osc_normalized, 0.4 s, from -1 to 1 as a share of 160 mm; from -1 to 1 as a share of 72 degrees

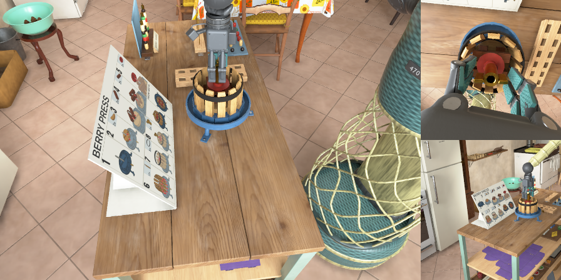R 667 -250 204, -1 0 -100, -41 -91 0, 67. Base. Camera 909 414 726, -19 -61 -77, -95 32 -1

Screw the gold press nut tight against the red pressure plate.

[0.000, -0.001, -0.002, 0.004, -0.003, 0.633, -0.21, 0.000, 0.000, 0.000]
